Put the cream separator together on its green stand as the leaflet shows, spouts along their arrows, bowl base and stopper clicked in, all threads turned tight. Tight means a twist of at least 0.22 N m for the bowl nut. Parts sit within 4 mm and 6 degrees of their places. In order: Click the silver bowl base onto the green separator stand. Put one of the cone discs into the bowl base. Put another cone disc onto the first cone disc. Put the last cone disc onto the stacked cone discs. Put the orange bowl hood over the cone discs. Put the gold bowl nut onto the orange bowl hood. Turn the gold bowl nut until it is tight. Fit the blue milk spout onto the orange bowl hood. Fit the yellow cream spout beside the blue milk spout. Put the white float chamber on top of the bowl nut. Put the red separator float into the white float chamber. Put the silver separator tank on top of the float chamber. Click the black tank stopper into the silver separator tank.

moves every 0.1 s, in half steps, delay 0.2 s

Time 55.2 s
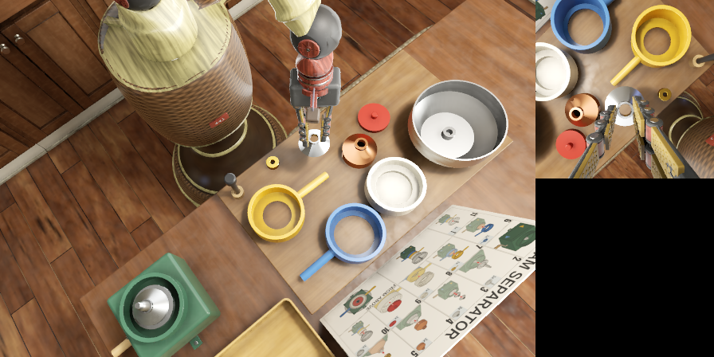C569 R503693341500599484400501506026e454546390

R414472399497528503500
R414472399497528503500
R411470401498528501500
R411470401498528501500
R412470399497530503500
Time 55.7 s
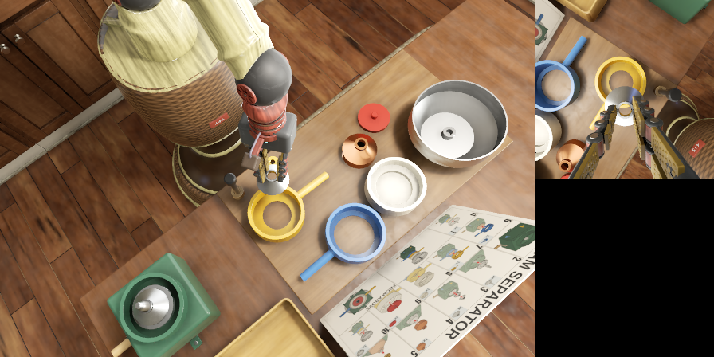C569 R480685316495599484404500530026e443543384

R414470399499530504500
R414470397499528504500
R412472399499528502500
R410472398497528503500
R410474398497528503500
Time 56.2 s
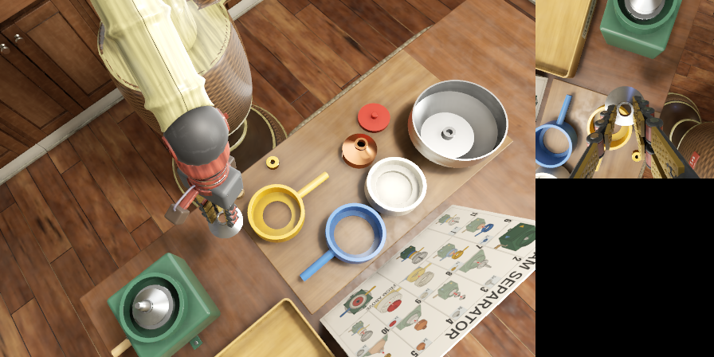C569 R457677291492599486415500552026e435544376

R412478397499528504500
R414482397499528502500
R420490405498526501500
R431496419498522501500
R450502440498516501500
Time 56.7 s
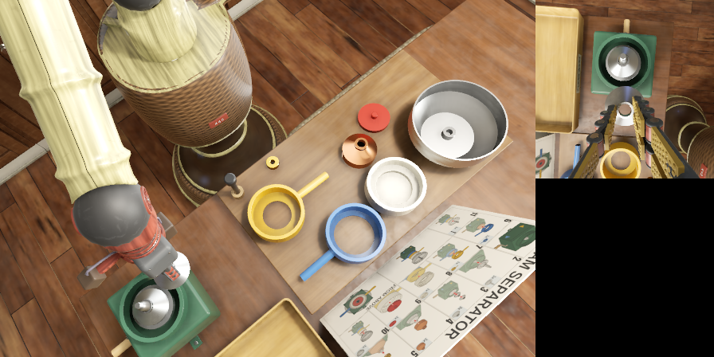C569 R434670266488599489430499571026e429548363

R468506460498510501500
R485506479
R498504493499502502500
hold
hold
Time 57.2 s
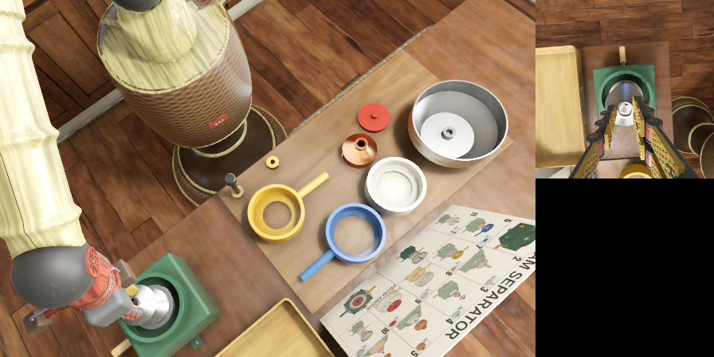C569 R421670253487599490440500580026e425553353

hold
R501508498502500499500
R497514497505500495500
R497528497505500495500
R501538498
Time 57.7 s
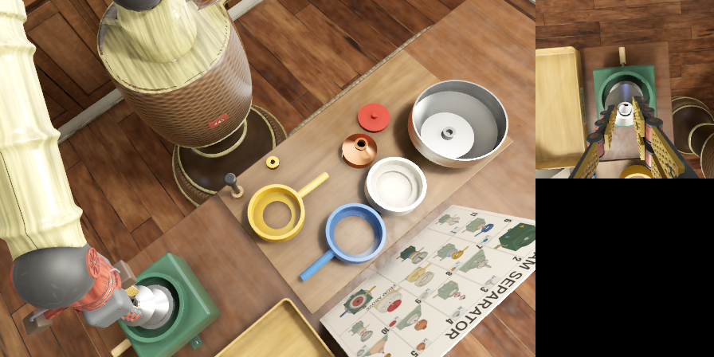C569 R421671253486599490440500580026e425554353

R502548501502500501500
R504546501
R504546501
R504540499
R502532501
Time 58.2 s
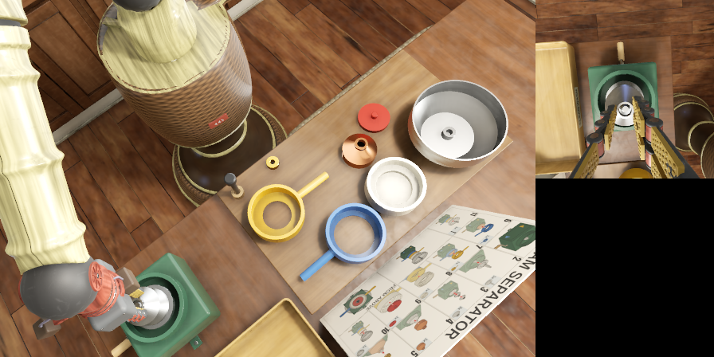C569 R420679252488599493440499580026e425557348

R502524501
R504518501
R504516499
R504512499
hold
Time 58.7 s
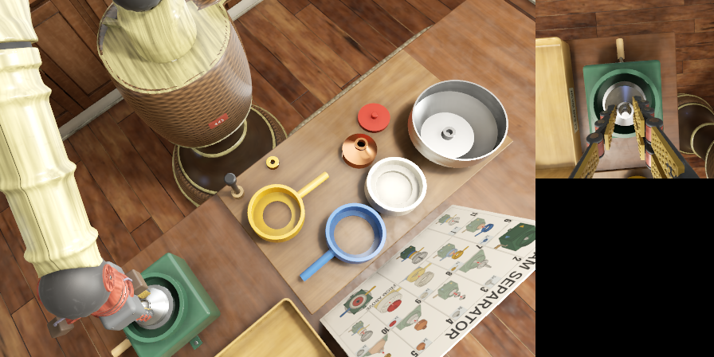C569 R420686252488599493440499580026e425560345

hold
R502502499
hold
hold
hold
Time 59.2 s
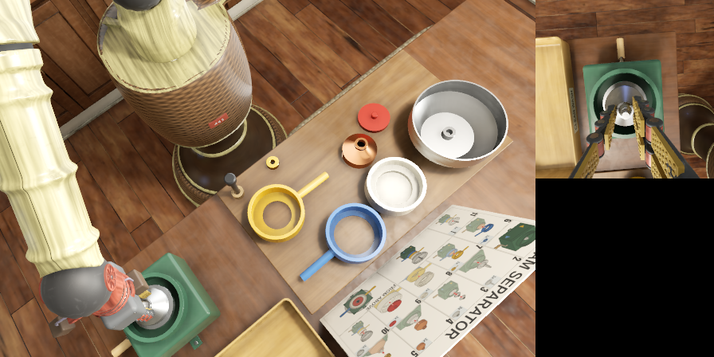C569 R420687252489599493440499580026e425560345

hold
R504504501500500500515
hold
hold
hold
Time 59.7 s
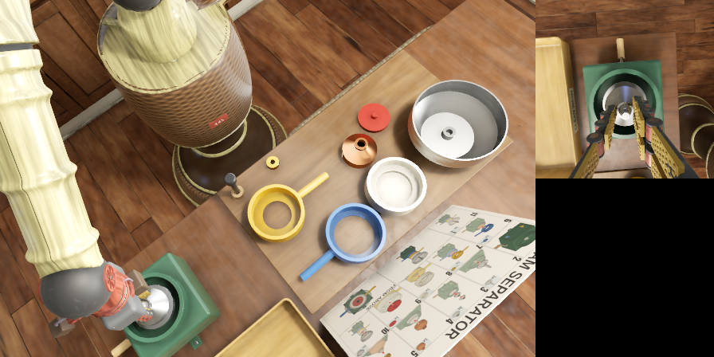C569 R420687252489599493440499580026e425560345

hold
hold
hold
hold
R508486502499498502540
R514472508499496502540
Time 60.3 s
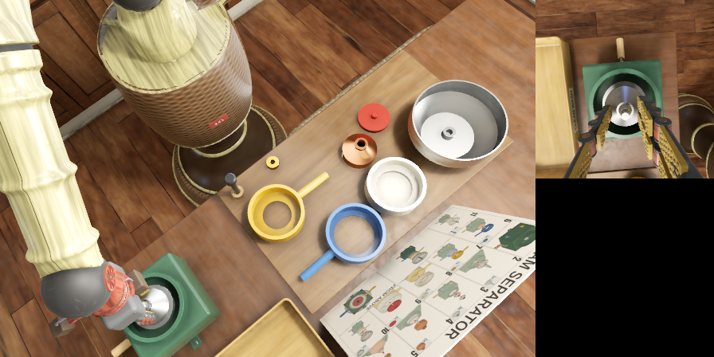C569 R420687252489599493440499580041e425560345

R541470530497486503540
R567484556494476507540
R593500578490468507540
R603512585488464507540
R606526588488462505540
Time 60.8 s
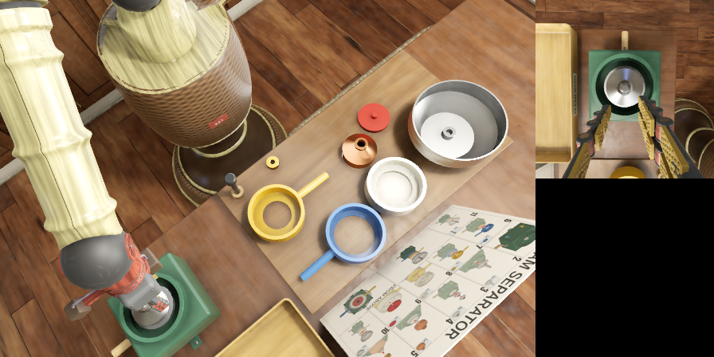C569 R429682260487598488431500572047e428555353

R605530585488460505540
R605532585488460505500
R604532587486462504500
R604534587487462503500
R604534587489462503500
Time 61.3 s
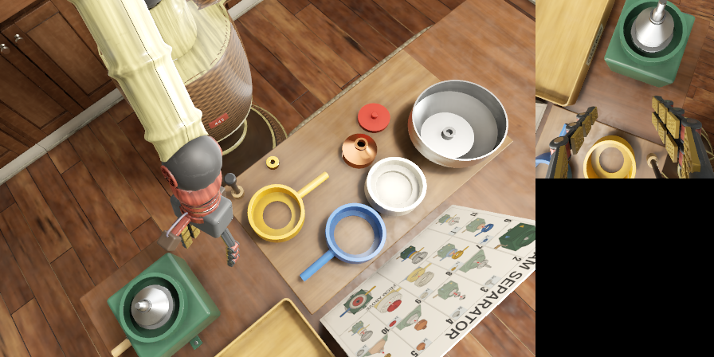C569 R455687282488595471411502545090e437549369

R605534587489462503500
R606534588489462503500
R606536588489460503500
R607536586489460501500
R605536585487462501500
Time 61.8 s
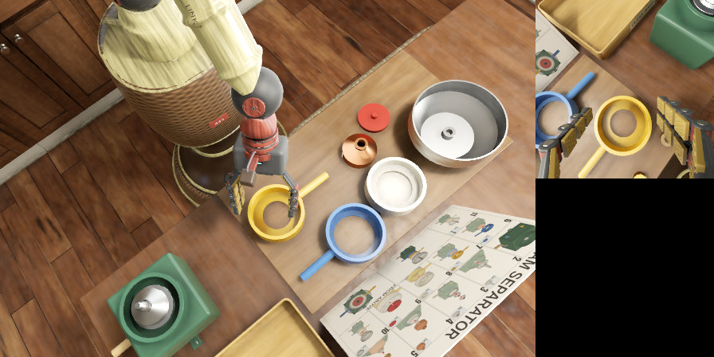C569 R481694304497590457401502513099e445550382

R606534583488462499500
R606534583488462499500
R607534584488460497500
R607536584487460496500
R606534581487462494500
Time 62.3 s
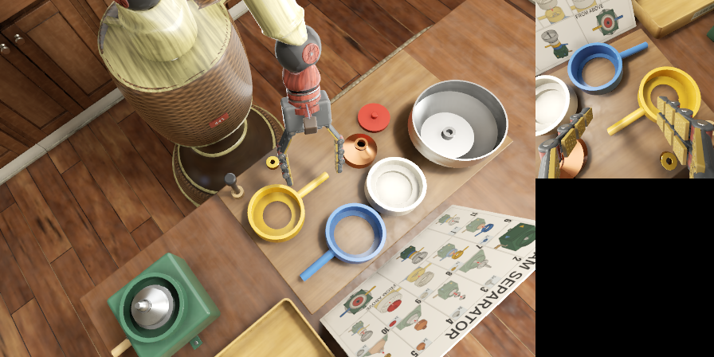C569 R507702327511584448402500479099e452558393

R598532573489466495500
R584528563491470493500
R564520545495476495500
R544512529497484497500
R526506511499492498500
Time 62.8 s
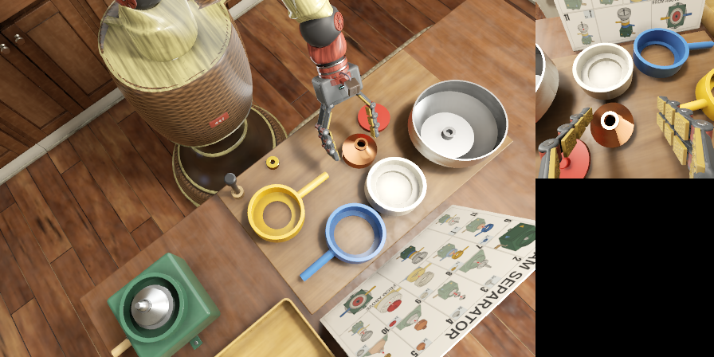C569 R530710347530578445412499452099e459570402

hold
R507500498501498498500
hold
hold
R502516499
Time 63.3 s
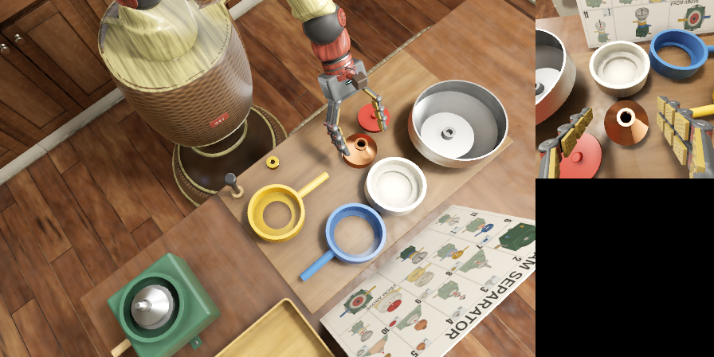C569 R534710350534577446415500447099e459572403

R502530499
R501540498
R502538499
R502538501
R502538501
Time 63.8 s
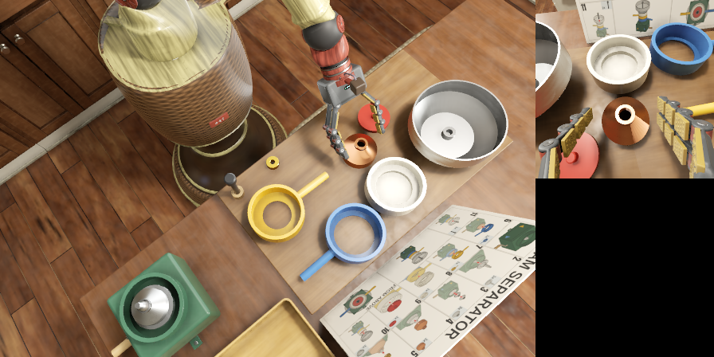C569 R534716350534577446415500447099e461576403

R504534499
R504528499
R504518499
hold
hold
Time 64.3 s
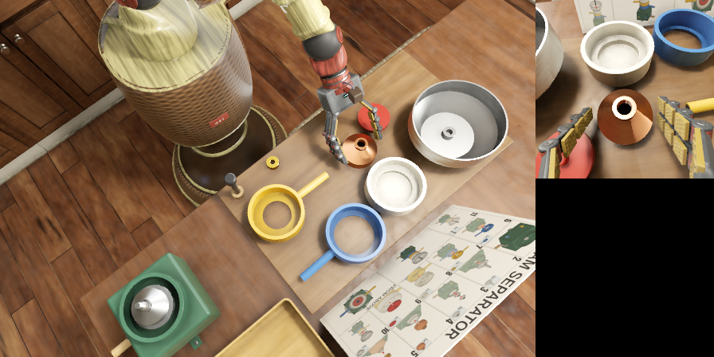C569 R533724350534577446415500447099e463582402

hold
R502502499500500500473
hold
hold
hold
hold
